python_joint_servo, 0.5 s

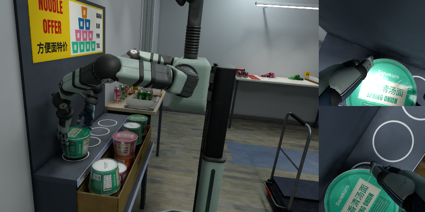R joints 99 -2 65 72 44 -11 98, 554 123 341, 30 82 -49, -11 -48 -87, 26, tips 50 78 71, 26 111 90, 4 123 92, -18 112 91. L joints 107 39 49 83 34 -30 33, 554 168 346, -14 -87 -47, -36 -39 84, 27, tips 50 -79 70, 28 -114 88, 5 -124 92, -19 -118 86. Torso joints 789. Base. Camera 60 1093 773, 11 -95 -29, -99 -13 7
right.servo_j([1.734, -0.028, 1.127, 1.249, 0.773, -0.195, 1.704])
right.gripper.move(0.026)
right.move_thumb(0.050, 0.078, 0.071)
right.move_index(0.026, 0.111, 0.090)
right.move_middle(0.004, 0.123, 0.092)
right.move_ring(-0.018, 0.112, 0.091)
left.servo_j([1.870, 0.689, 0.851, 1.442, 0.602, -0.530, 0.574])
left.gripper.move(0.027)
left.move_thumb(0.050, -0.079, 0.070)
left.move_index(0.028, -0.114, 0.088)
left.move_middle(0.005, -0.124, 0.092)
left.move_ring(-0.019, -0.118, 0.086)
torso.move(0.789)
base.move(0.000, 0.000, 0.000)

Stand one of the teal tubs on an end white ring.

right.servo_j([1.690, -0.031, 1.108, 1.229, 0.731, -0.167, 1.687])
right.gripper.move(0.028)
right.move_thumb(0.054, 0.076, 0.072)
right.move_index(0.027, 0.112, 0.089)
right.move_middle(0.004, 0.126, 0.089)
right.move_ring(-0.018, 0.113, 0.090)
left.servo_j([1.814, 0.678, 0.849, 1.404, 0.559, -0.534, 0.563])
left.move_thumb(0.054, -0.077, 0.071)
left.move_index(0.027, -0.115, 0.087)
left.move_middle(0.005, -0.122, 0.094)
left.move_ring(-0.019, -0.119, 0.085)
